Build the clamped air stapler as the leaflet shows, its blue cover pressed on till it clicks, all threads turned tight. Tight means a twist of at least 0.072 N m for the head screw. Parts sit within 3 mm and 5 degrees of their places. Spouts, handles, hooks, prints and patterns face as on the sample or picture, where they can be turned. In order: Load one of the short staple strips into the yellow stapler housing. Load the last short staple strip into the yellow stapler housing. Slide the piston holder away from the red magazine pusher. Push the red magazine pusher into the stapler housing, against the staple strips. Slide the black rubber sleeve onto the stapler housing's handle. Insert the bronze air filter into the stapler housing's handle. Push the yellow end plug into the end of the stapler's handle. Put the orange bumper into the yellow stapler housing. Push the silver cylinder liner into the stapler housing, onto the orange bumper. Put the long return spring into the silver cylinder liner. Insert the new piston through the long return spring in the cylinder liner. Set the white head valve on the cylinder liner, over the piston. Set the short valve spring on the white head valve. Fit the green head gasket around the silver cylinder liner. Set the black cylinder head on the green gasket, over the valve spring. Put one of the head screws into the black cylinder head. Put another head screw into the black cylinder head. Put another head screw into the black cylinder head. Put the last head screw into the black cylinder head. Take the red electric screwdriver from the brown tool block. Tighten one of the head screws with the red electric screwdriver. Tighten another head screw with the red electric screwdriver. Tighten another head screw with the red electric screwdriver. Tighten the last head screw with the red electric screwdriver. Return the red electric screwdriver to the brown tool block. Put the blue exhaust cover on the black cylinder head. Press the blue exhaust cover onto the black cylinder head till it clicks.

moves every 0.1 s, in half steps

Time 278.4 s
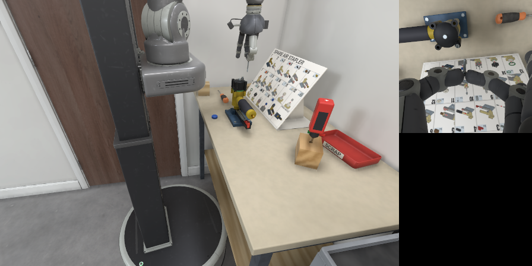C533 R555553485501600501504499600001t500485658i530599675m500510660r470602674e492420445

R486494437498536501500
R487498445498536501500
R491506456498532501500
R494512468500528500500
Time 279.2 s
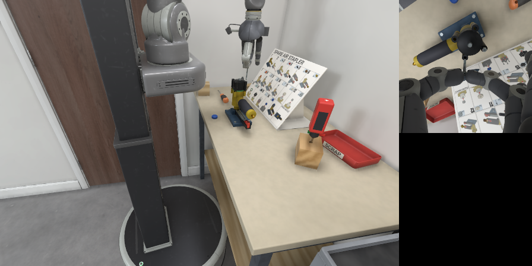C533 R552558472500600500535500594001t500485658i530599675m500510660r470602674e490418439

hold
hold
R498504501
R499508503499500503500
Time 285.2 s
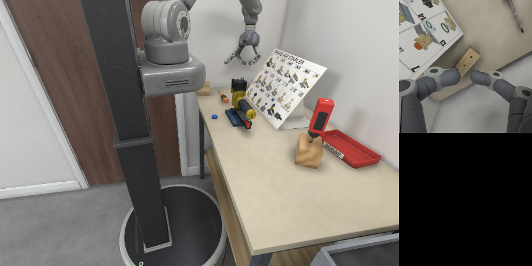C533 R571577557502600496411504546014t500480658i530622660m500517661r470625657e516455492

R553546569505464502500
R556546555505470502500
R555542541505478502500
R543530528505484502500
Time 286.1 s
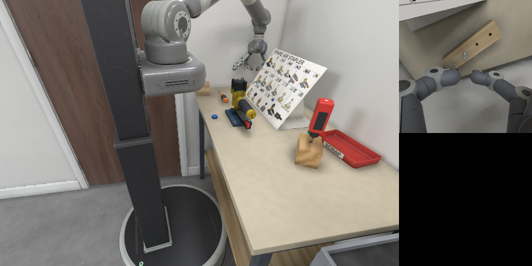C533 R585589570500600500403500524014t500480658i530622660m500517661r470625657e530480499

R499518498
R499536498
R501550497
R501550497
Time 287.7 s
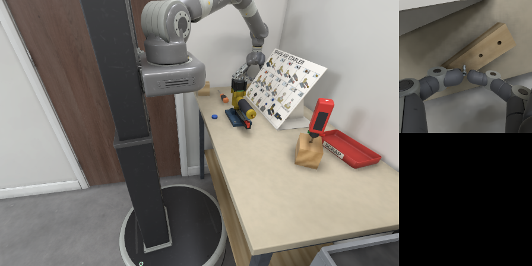C533 R585605570500600500403500524004t500485658i530621660m500512661r470625657e532489501

Rt500504500m500494500
Rt500504500
Rt500501499i500503497m500497498r500499501
Rt500502497i500501499m500494495r500495504
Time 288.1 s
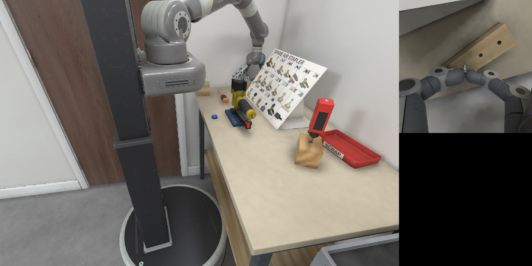C533 R585605570500600500403500524001t500486659i530620661m500510661r470624657e532489501

Rt500504496i500497503m500491494r500493506
Ri500494505m500492495r500492506
Rt500506497i500492506m500491495r500492506
Ri500492505r500492506
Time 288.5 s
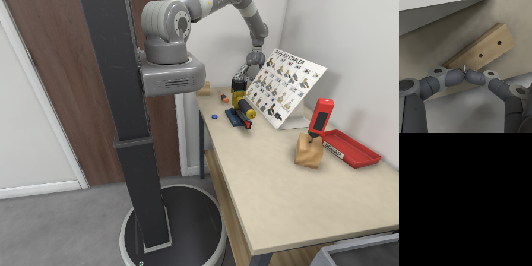C533 R585605569500600500403500524001t500485658i530615665m500510661r470616664e532489501

Ri500494504r500492505
Ri500494504r500492505
Ri500492505r500492505
R500498500i500494504r500492505
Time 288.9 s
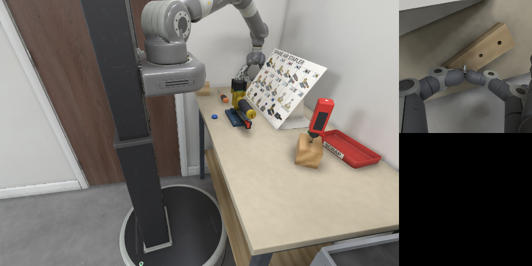C533 R585605570500600500403500524001t500485658i530605672m500510661r470605671e532489501

R500488500r500492505
R501478497i500498501r500491504
R499472498i500500499r500493503
R500472500
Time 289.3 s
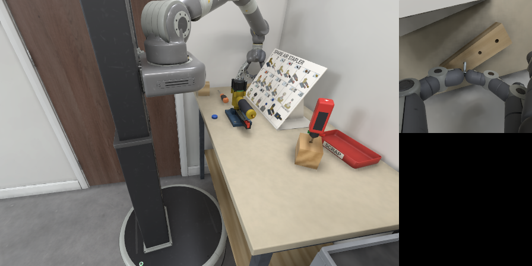C533 R585601569500600500403500524001t500485659i530602674m500510661r470596675e532486500

R500472500i500498501e492484501
R500472500i500495503e491484499
R500464500e492480497
R496456495500504500500
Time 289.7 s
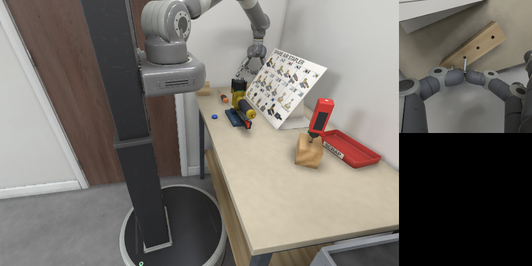C533 R585593569500600500403500524001t500485659i530598676m500510661r470595676e530482500

R480442487497514499500
R463430476497526497500
R449428458496532495500
R445434438496534495500
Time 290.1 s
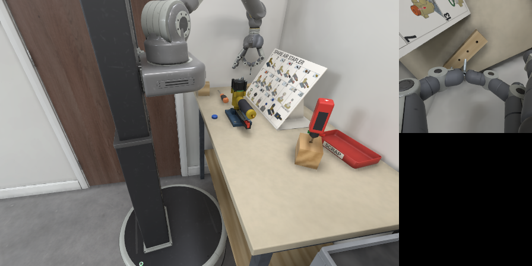C533 R578580564502600499408503540001t500485659i530597676m500510661r470595676e522465496

R448444424497536499500
R453454413498536501500
R457460407498534501500
R460462406500532500500e451430448
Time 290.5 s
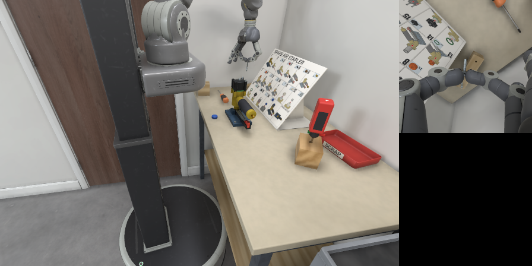C533 R568570546503600498422504563001t500485659i530597676m500510661r470595676e512446485

R462464403500532500500
R462468403498532501500
R463470403498532501500
R465470402501532502500
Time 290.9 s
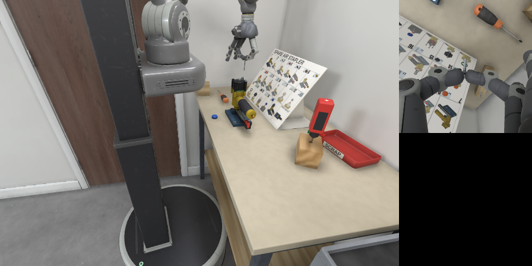C533 R558561522503600498442503582001t500485659i530597676m500510661r470595676e502432471

R466472399501534502500
R466474399499534503500
R464474400499532503500
R466476399501534502500
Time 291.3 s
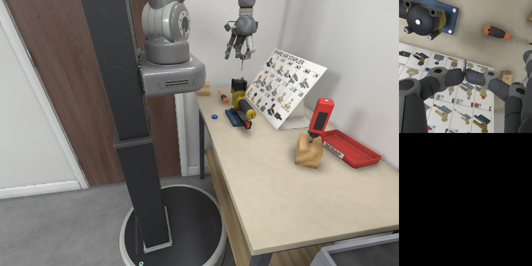C533 R550556500502600499465501594001t500485659i530597676m500510661r470595676e494422454

R466478399501536502500
R467482401499536503500
R469488407499536503500
R475496415498536501500
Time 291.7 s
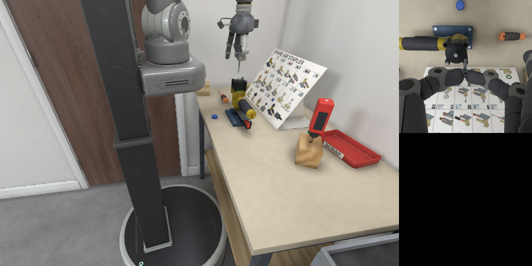C533 R543552479501600500492500600001t500485659i530597676m500510661r470595676e486417435

R482506432498534501500
R486514454499528503500
R492524475499518503500
R498528490498508501500
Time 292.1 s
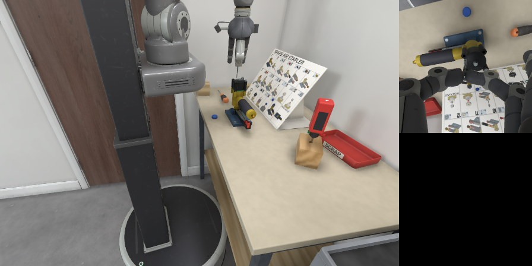C533 R541556470500600500510500599001t500485659i530597676m500510661r470595676e483417429

R500518496
hold
R500500500
hold
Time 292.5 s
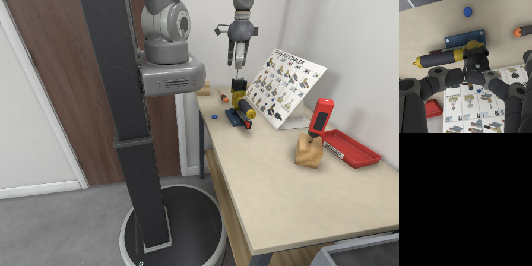C533 R541558470500600500510500599001t500485659i530597676m500510661r470595676e485417431

hold
hold
R500502500
R500506500499500503500t500506496i500501499m500492496
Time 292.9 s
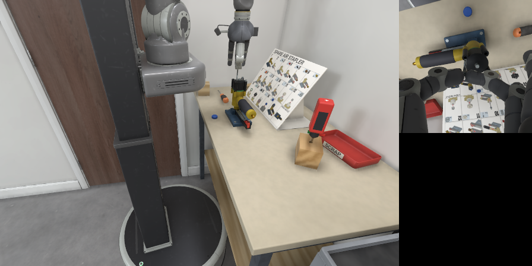C533 R541558470500600499510501599001t500485659i530597676m500510661r470595676e485417432

R499508503497500503500
R501508502497500503500
R500510500i500498500
R499514498
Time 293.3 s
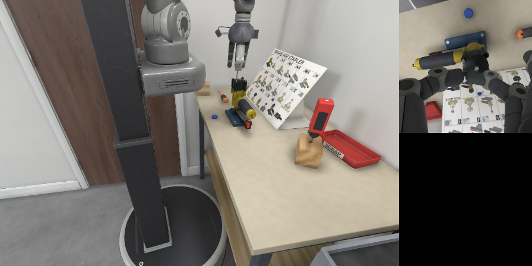C533 R541560470498600498510502599001t500486658i530596675m500510661r470595676e487417435

R499522498i500497501
R499536498
R497550497
R495560493t500502502i500503499m500491500r500503499
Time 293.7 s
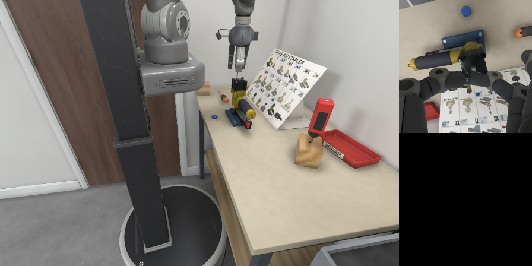C533 R541564471498600498510502599002t500487655i530595676m500512658r470595676e489418438

R493564488t500500504i500507497r500507497
R500536496t500503499i500509496m500493498r500509496
R497508499i500508496r500508496
Ri500506497
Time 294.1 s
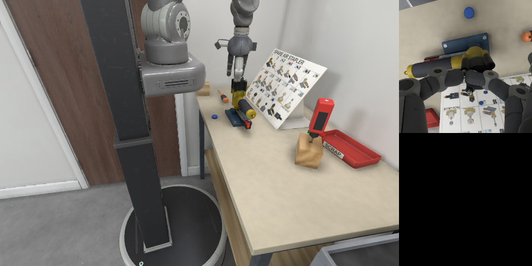C533 R541571470498600498510502599001t500485658i530604672m500510660r470604672e494420445

Ri500504497m500495498r500503498
hold
hold
R499502498
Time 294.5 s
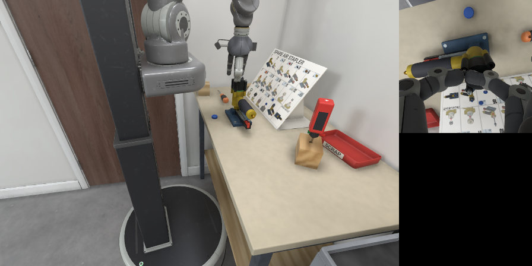C533 R541571470498600498510502599001t500486658i530607670m500510660r470606670e493420445

R500502496
Ri500501500r500501499
hold
hold
hold
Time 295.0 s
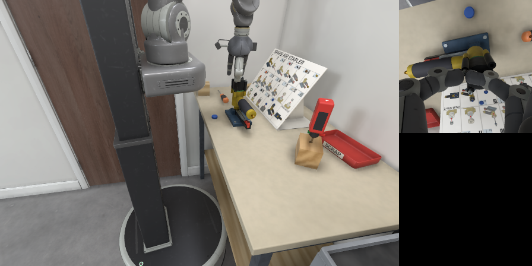C533 R541571470498600498510502599001t500486658i530608669m500510660r470607669e494420445

R498502501
R499502503
R500502504
R498502505e497502510
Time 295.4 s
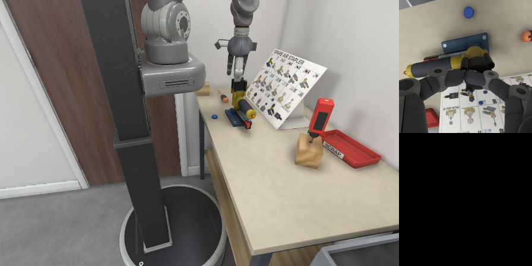C533 R541571470498600498510502599001t500486658i530608670m500510660r470607669e494420446

hold
hold
hold
R502502499
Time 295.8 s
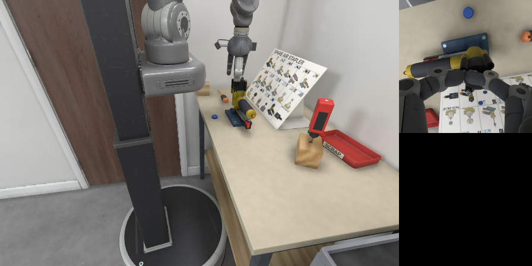C533 R541571470498600498510502599001t500486658i530608670m500510660r470607669e493420446

R504502499
R503502497
hold
R500502500
